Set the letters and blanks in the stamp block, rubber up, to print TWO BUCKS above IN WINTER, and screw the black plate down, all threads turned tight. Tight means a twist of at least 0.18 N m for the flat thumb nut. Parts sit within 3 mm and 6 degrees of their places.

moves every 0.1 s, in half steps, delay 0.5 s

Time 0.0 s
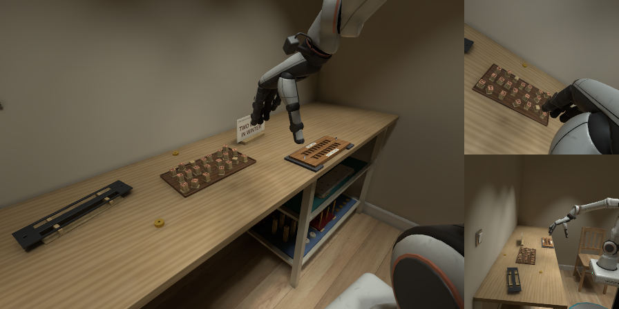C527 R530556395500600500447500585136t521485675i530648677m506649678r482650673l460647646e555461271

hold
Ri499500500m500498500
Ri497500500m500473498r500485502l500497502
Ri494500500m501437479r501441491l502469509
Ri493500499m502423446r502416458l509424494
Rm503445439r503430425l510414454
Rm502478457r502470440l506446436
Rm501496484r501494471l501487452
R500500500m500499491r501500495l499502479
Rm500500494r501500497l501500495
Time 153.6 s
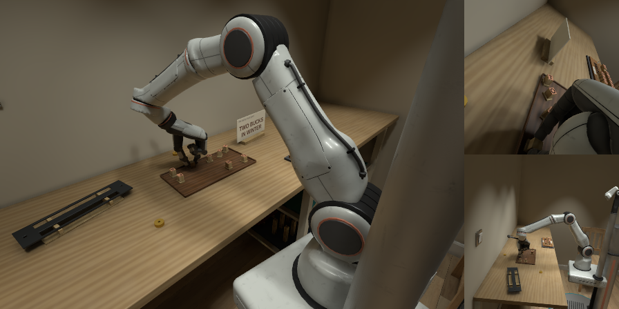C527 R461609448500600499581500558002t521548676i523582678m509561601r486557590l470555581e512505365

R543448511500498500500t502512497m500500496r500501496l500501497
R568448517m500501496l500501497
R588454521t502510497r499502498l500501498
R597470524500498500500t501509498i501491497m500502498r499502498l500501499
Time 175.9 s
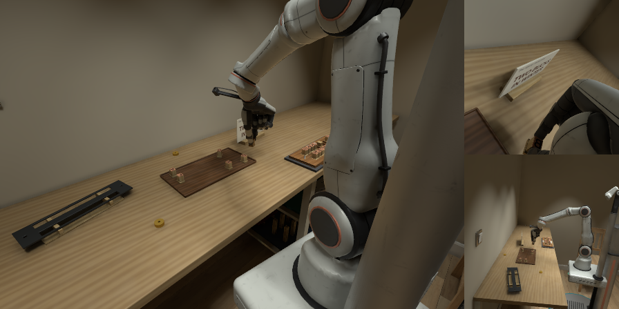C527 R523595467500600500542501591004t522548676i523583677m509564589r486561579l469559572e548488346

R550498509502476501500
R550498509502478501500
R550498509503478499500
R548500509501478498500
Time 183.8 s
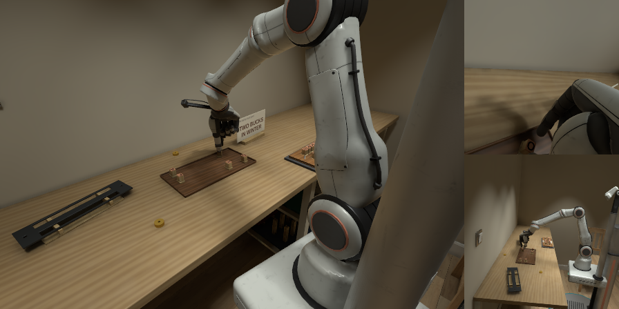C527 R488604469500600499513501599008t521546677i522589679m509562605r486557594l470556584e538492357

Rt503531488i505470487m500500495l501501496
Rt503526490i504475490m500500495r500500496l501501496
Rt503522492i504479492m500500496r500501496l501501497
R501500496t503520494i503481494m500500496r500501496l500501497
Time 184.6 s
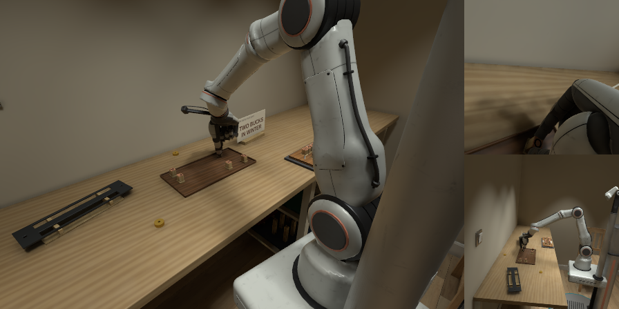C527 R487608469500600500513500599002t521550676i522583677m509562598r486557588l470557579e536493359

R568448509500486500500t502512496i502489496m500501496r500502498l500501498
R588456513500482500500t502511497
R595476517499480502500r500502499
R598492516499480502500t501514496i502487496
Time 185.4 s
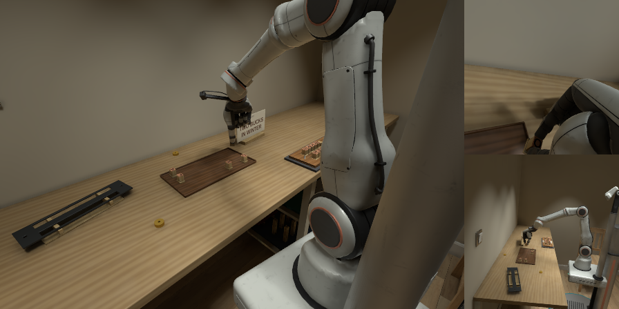C527 R504595472500600500501500600003t522549676i523584677m509564589r486560580l469559572e545490352

R586498514501482498500
R588498515503482499500
R590500513502482501500
R594498515500480500500
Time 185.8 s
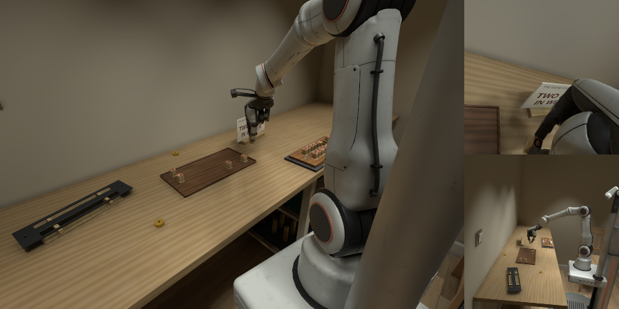C527 R524595475499600500487500599003t521549676i522584677m509564589r486561580l469559572e550489350

R596500515500480500500
R598500516500480500500
R598500514501480498500
R596498515501480498500
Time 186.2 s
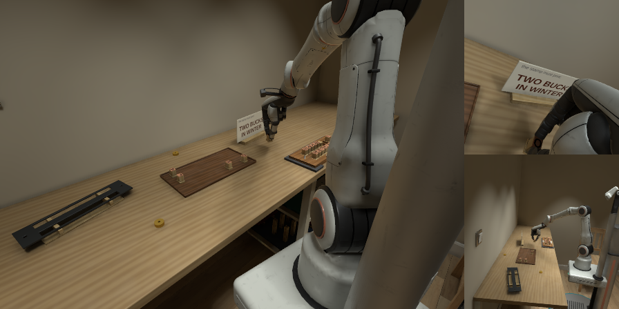C527 R543595479499600501473499596003t522549676i522584677m509564589r486561580l469559572e554489352

R596498515500480500500
R596500515500480500500
R596502513503480499500
R592506514501482498500
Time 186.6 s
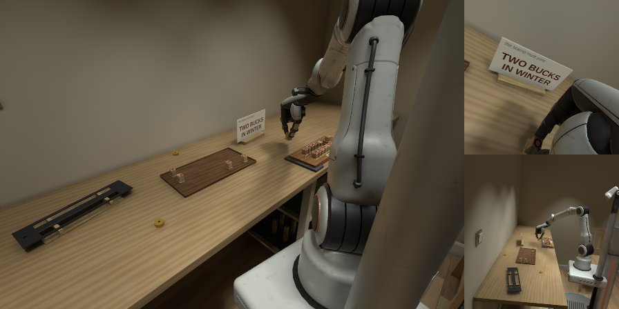C527 R565595482498600500459499591003t522549676i522584677m509564589r486561580l469559572e560492359

R578508512500484500500
R555510506500488500500
R532508504501494498500
R512502502
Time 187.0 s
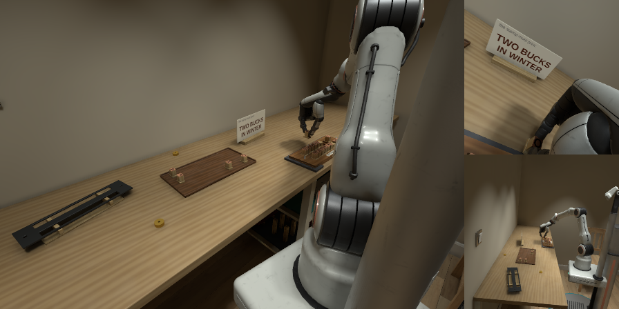C527 R586595486498600501445498583003t522549676i522584677m509564589r486561580l469559572e570497369

hold
R499498497
hold
hold
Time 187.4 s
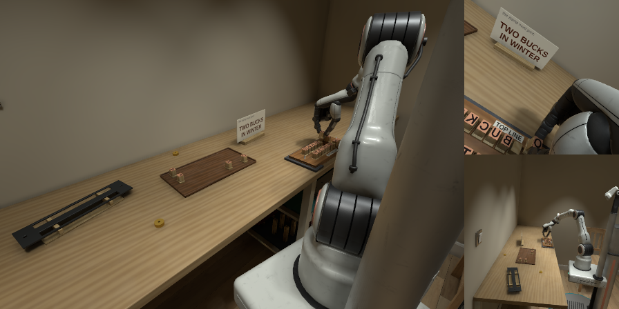C527 R602597488498600501436498577003t522549676i522584677m509564589r486561580l469559572e580505378

R499498497500498500500
R496498499
R494498498
hold
hold
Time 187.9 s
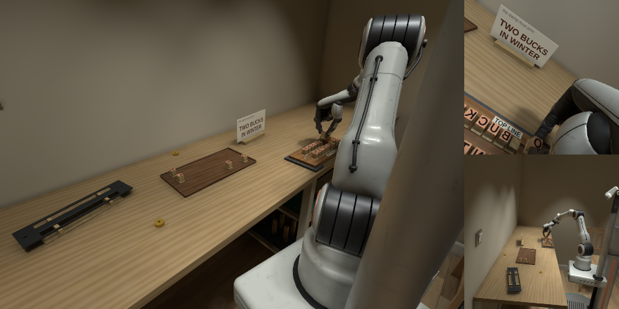C527 R603597489498600501436498577003t522549676i522584677m509564589r486561580l469559572e580505378

hold
R501510496501500503500
R503522497
R501530496
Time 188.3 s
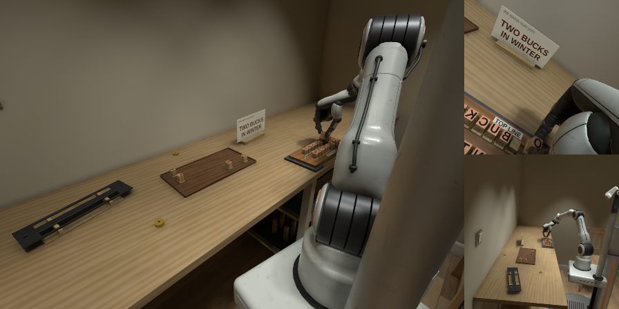C527 R602597489498600501435498576003t522549676i522584677m509564589r486561580l469559572e580506379

R499526497502500501500
R501520498
R501514498
R499510497
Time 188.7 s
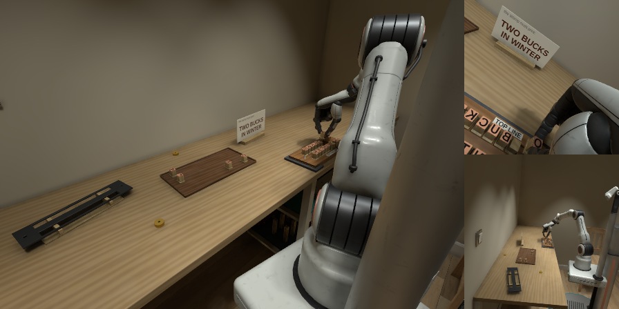C527 R602599488497600502435497576003t522549676i522584677m509564589r486561580l469559572e581506379

R499506497
hold
hold
R497498501t501511497i502489497
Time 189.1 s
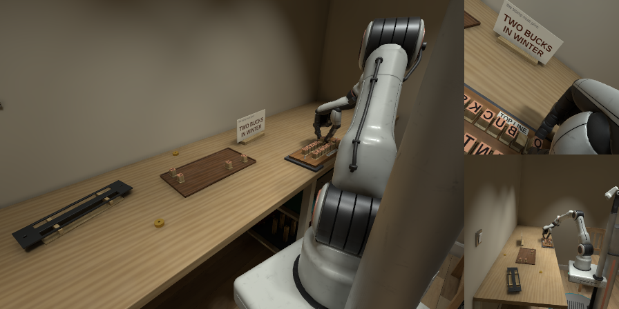C527 R602604488497600502435496576003t522549676i522584677m509564589r486561580l469559572e582507380

Rt500504499i500496499
R496498501t500499500i500501500
Rt500499500
R498498499t501499500i500502500
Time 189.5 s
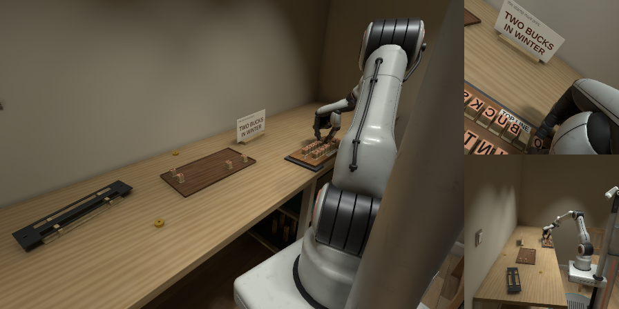C527 R602606488497600502435496576003t522549676i522584677m509564589r486561580l469559572e582507380

Rt500499500i499503500
Rt500498500
R499496497i500501500
R499484497
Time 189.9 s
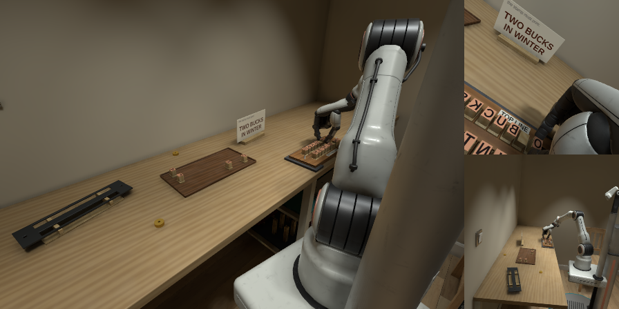C527 R602606489497600502435496576006t521547676i522585678m509564589r486561580l469559572e582507381

R495470496t500497500i500502500m500499507r500499502l501498505
R478460489t500492500i499509500m500499506r500497509l500498504
R458458481t500490500i499510500m500499511r500498506l501497508
R434468471m500500506l500499505
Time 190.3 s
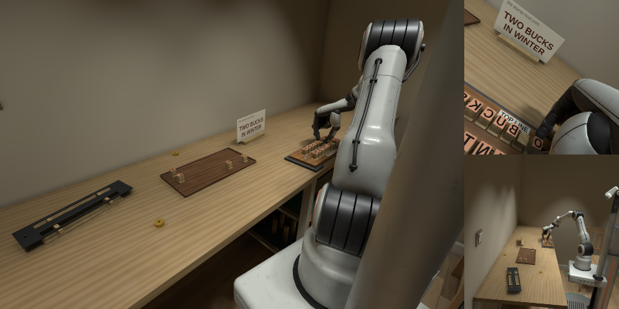C527 R602606489497600502435496576009t521545677i522588678m509564589r486561580l469559572e582507381

R414478461498500499500m500501506r500500503l500500504
R404490458i500501500m500500503l501500502
R402494457m499500503r500500503l501500502
R402498457498500499500m499500503r500500503l501500502
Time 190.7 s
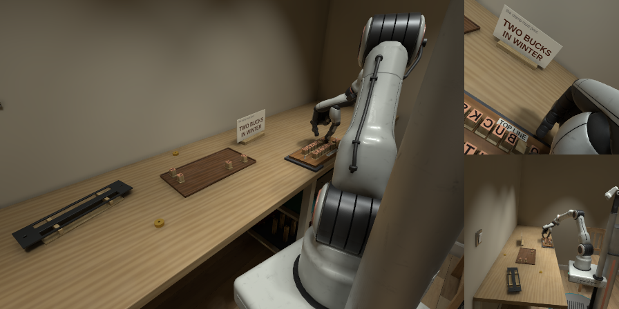C527 R597598487497600503435496576020t521538677i522595678m509562596r486558587l469557577e578503377

R402498457m500500503r500500503l500500502
R402498457r500500503
R402498457r500499502l501499501
R404498458498500499500
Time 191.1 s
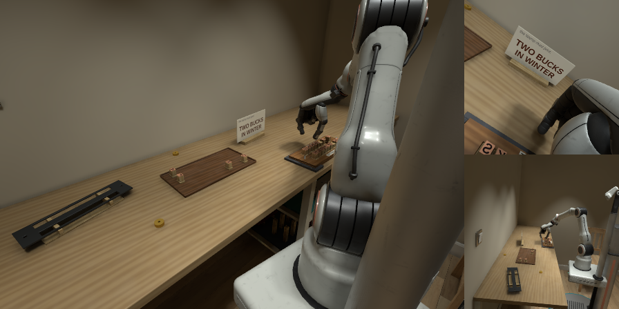C527 R580596479498600502435497576025t521534677i521599678m509562602r486558589l469556582e570497368

R404498458
R404498458
R404498458
R402498457
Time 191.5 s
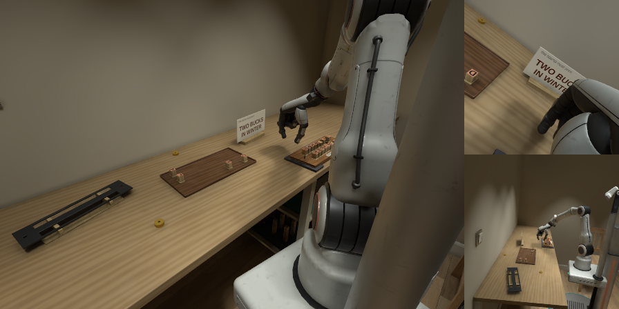C527 R558596470498600502436498576025t521534677i522599678m509562605r486558593l469556584e561491357

R404500460
R402504457497500501500
R404508458
R406514460500500500500
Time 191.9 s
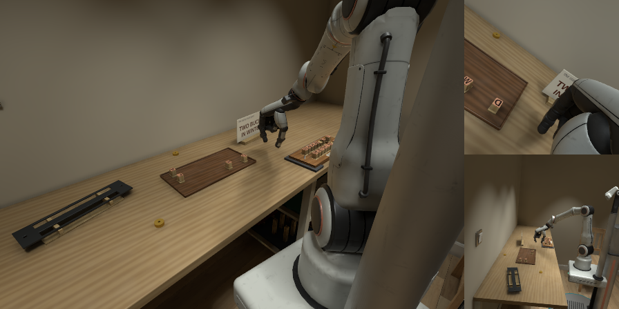C527 R537596461499600501436499577025t521534677i522599678m509562605r486557593l470555584e556488346

R417518464
R436516472
R460510481
R484504491
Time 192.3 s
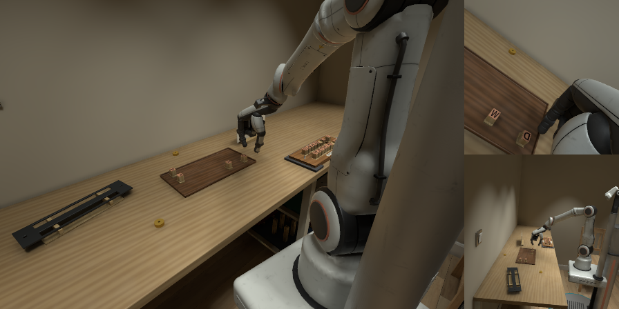C527 R513597451500600500436500577025t521534677i522599678m509562605r486557593l470555584e553487337

R497500497
hold
hold
hold
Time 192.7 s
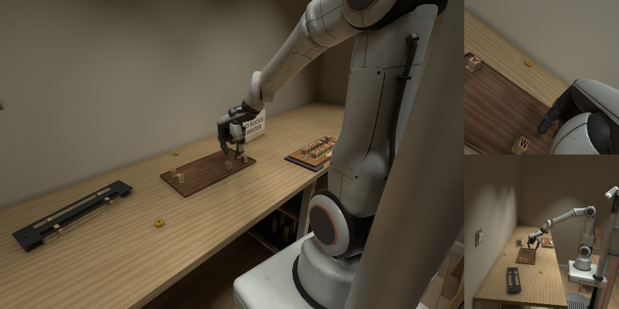C527 R499600445501600500436501577025t521534677i522599678m509562605r486557593l470555584e552487336

hold
R502500501
R504500501
hold
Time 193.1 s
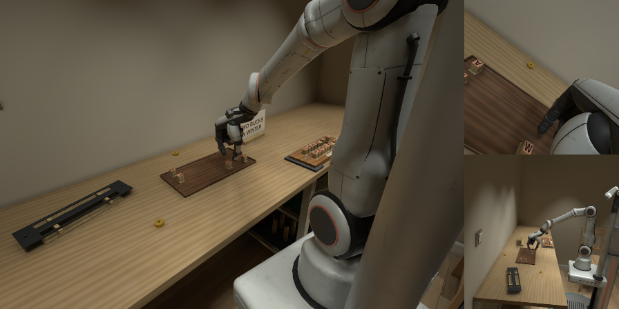C527 R498600444500600500436500577025t521534677i522599678m509562605r486557593l470555584e552487336

hold
R501500498
hold
R499502497t500505500i500496500
R497510495t500511500i500490500
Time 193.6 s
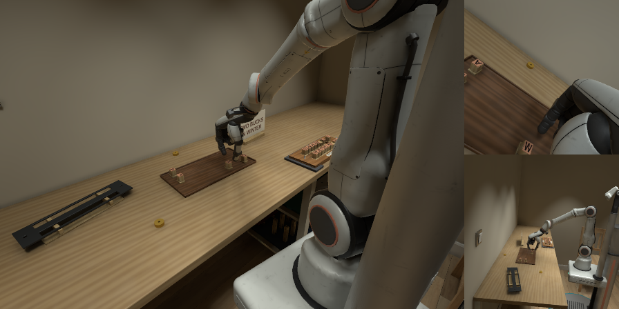C527 R498601445500600500436500577025t521534677i522599678m509562605r486557593l470555584e552487336

R497518495t500512500i500489500
R497520495t500510500i501489500
R499518497t501506498i501493498m500500499r500500499l500500499
R500518500t500499500i500499500m499500500r500500501l500500501
R500516500t500501500i500498500r500500501l500500501
R501512498t500505499i500496499m500500499r500500499l500500499
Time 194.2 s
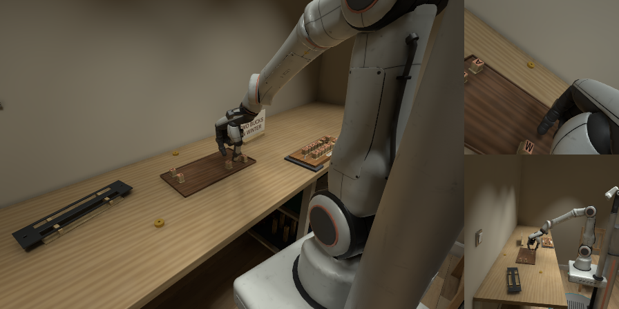C527 R498602444500600500436500577018t521539677i522595678m509562605r486557593l470555584e552487337

R501506498i501494498m500500497r500501496l500501497
Rt501507498i501493498m500500496r500500496l501501496
Rt501508498i501493498m500500496r500501496l501501497
Rt501509498i501492498m500500496l500501497
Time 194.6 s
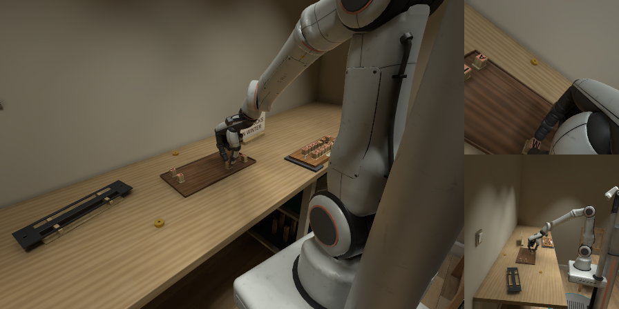C527 R497606444500600500436500577004t522548676i523585677m509562605r486557593l470555584e551487339

R500494500t501510498i501491498r499501497
R502484501t501511497i501490497m500500497l500500498
R513468504t501512497i502488497r500501498
R530454511t501514496i502487496m500500497r500501498l501500498
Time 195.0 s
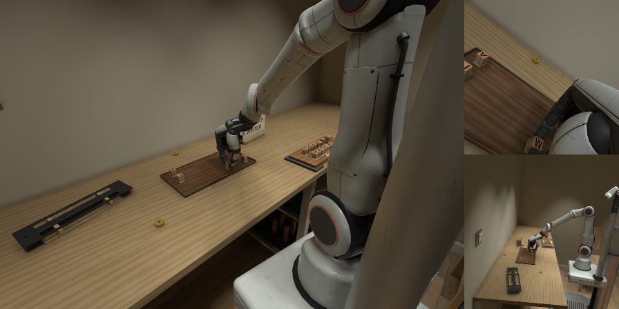C527 R497608444500600500436500577004t522548676i523584677m509562602r486557590l470556581e551487340

R552448522t501515496i502486496m500500497r500501497l501501498
R573454533t501516495i502485495m500500496r500501497l500501497
R589468538m500500496r500501496l500501497
R592486541t501513496i502488496m500500496l500501497
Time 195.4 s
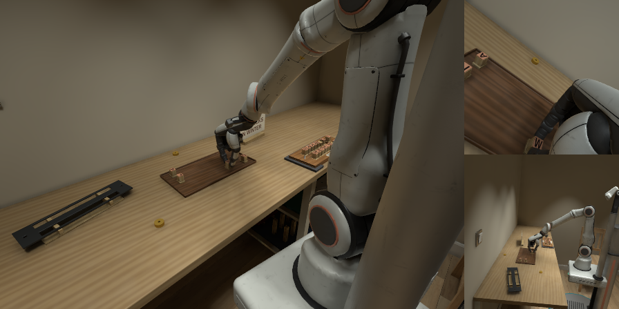C527 R497606444500600500436500577003t522548676i522584678m509563598r486558587l469557579e552487338

R592498541t502511497i502490497m500501496r499501497
R594502542t501509497i501491497l500501498
R596500542500500500500t501508498i501492498r499501498
R594500542m500500499
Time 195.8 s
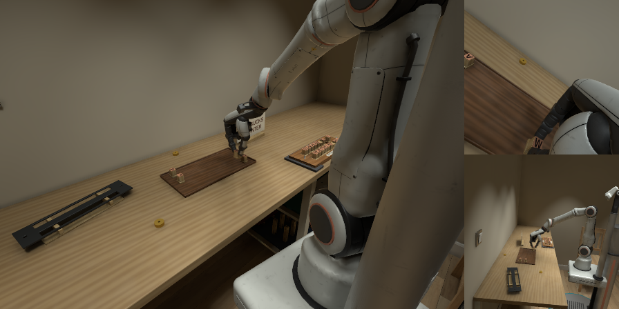C527 R508596448500600500436499577003t521549676i522583678m509563595r486559584l470558576e553487335

R592500541r500501499
R594498542t501508498i501493498
R593498539t501506498i501494498
R593500539503500499500t501505499i501495498m500500501r500500501l501500501
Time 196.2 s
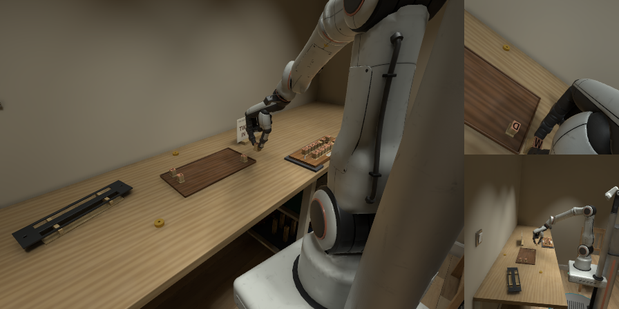C527 R528595457499600500436499577004t521549676i523584678m509564590r486560580l469559573e554487341

R591500539m500499502r500500502l501499502
R591498539t501507498i501494498r500499502
R591498539t501510497i501491497m500500501
R592500541t501511497i501490497m500501499r500501499l500500499
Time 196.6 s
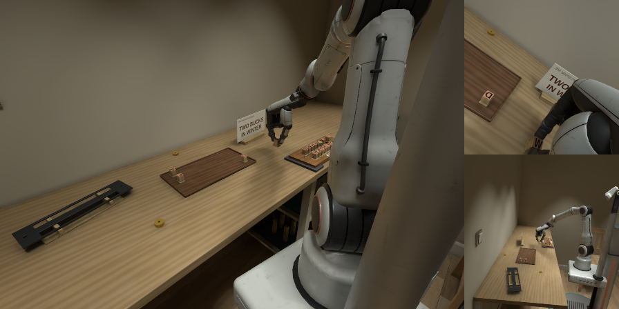C527 R549595467498600500436499576004t521548676i522584678m509564589r486561579l469559572e558489352

R592500541t501512497i501488497r500501498
R593498539i502487496l500501499
R589500538m500500499l501501499
R587506537502500501500t501510497i501489497
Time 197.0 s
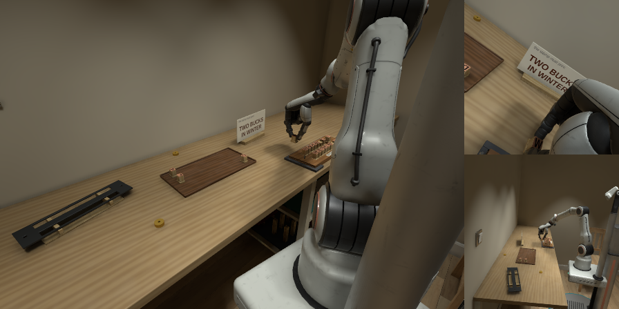C527 R569595476498600501435498576004t521548677i523584678m509563591r486560581l469559574e565493362

R572510531t501509498i501492498
R548510521t501508498i501493498
R524504512t501506498i501494498
R508500502t501504499i501495499m500500501l501499501
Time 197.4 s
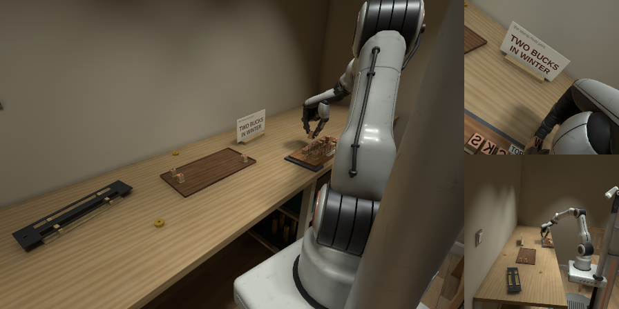C527 R590595485498600501435498576004t521549676i522584678m509564590r486561580l468559573e574500373

Rt501503499i501496499m500499503r500499502l501499502
Rt501504499i501495499m500499504r500499503l501499503
Rt500504499i500495498
Rm500500503r500499502l501499502
